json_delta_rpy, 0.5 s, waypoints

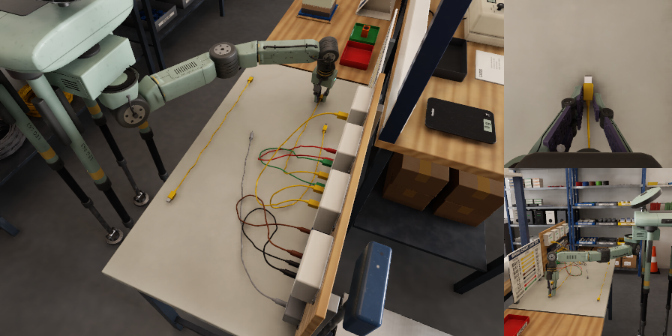R 758 505 822, 2 21 -98, 99 -11 0, 16. Base. Camera 882 -548 1664, -23 56 -79, 92 38 0

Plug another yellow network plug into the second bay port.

{"arm": {"position": {"x": 1.7, "y": -13.6, "z": 96.9}, "rotation": {"roll": 0.2, "pitch": -0.3, "yaw": -15.1}, "grip": 0.00}}
